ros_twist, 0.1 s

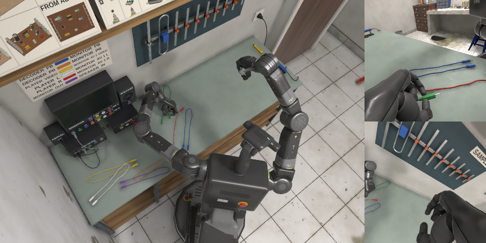R 501 58 527, 0 0 -100, 87 50 0, 8, tips 18 31 106, 18 64 108, 7 43 74, -10 40 66, -22 39 60. L 464 391 40, -48 -11 -87, -22 98 0, 0, tips 17 -35 106, 18 -57 108, 7 -44 64, -9 -41 58, -21 -41 52. Base. Camera -344 288 1604, 45 1 -89, 15 -99 6

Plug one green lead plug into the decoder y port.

right_twist: {linear: {x: 0.000, y: 0.000, z: 0.000}, angular: {x: 0.00, y: 0.00, z: 0.00}}
right_gripper: {position: 0.008}
right_thumb: {thumb_x: 0.000, thumb_y: 0.000, thumb_z: 0.000}
right_index: {index_x: 0.000, index_y: 0.000, index_z: 0.000}
right_middle: {middle_x: 0.000, middle_y: 0.000, middle_z: 0.000}
right_ring: {ring_x: 0.000, ring_y: 0.000, ring_z: 0.000}
right_little: {little_x: 0.000, little_y: 0.000, little_z: 0.000}
left_twist: {linear: {x: 0.000, y: -0.001, z: 0.053}, angular: {x: 0.00, y: 0.00, z: 0.13}}
left_gripper: {position: 0.000}
left_thumb: {thumb_x: 0.000, thumb_y: 0.000, thumb_z: 0.000}
left_index: {index_x: 0.000, index_y: 0.000, index_z: 0.000}
left_middle: {middle_x: 0.000, middle_y: 0.000, middle_z: 0.000}
left_ring: {ring_x: 0.000, ring_y: 0.000, ring_z: 0.000}
left_little: {little_x: 0.000, little_y: 0.000, little_z: 0.000}
cmd_vel: {linear: {x: 0.000, y: 0.000}, angular: {z: 0.00}}
